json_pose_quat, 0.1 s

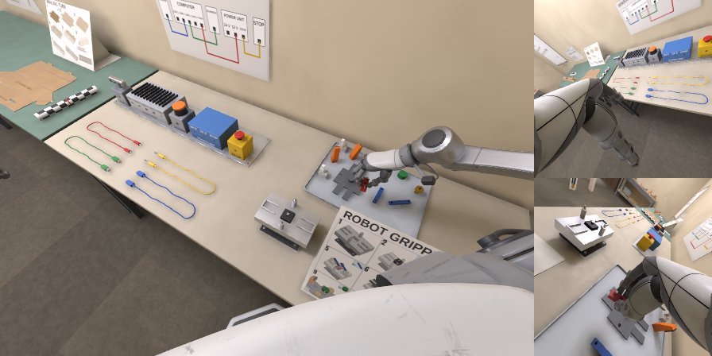R 428 -460 113, 1 0 -100, 63 77 0, 12, tips 17 38 133, 24 66 135, 6 65 134, -11 47 60. L 472 398 373, 0 0 -100, -100 0 0, 104, tips 9 10 133, 25 -112 135, 6 -113 135, -11 -113 131. Base. Camera 122 -23 727, 56 -18 -81, -30 -95 0
{"right": {"position": [0.428, -0.460, 0.113], "rotation": [0.004, 0.335, 0.942, -0.001], "gripper": 0.012, "thumb": [0.017, 0.038, 0.133], "index": [0.024, 0.066, 0.135], "middle": [0.006, 0.065, 0.134], "ring": [-0.011, 0.047, 0.060]}, "left": {"position": [0.472, 0.398, 0.373], "rotation": [0.000, 0.707, -0.707, -0.001], "gripper": 0.104, "thumb": [0.009, 0.010, 0.133], "index": [0.025, -0.112, 0.135], "middle": [0.006, -0.113, 0.135], "ring": [-0.011, -0.113, 0.131]}, "base": [0.000, 0.000, 0.000]}

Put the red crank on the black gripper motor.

{"right": {"position": [0.427, -0.430, 0.122], "rotation": [-0.001, 0.145, 0.989, 0.000], "gripper": 0.000, "thumb": [0.017, 0.073, 0.116], "index": [0.022, 0.046, 0.127], "middle": [0.006, 0.047, 0.125]}, "left": {"position": [0.473, 0.398, 0.373], "rotation": [0.001, 0.707, -0.707, -0.001]}}
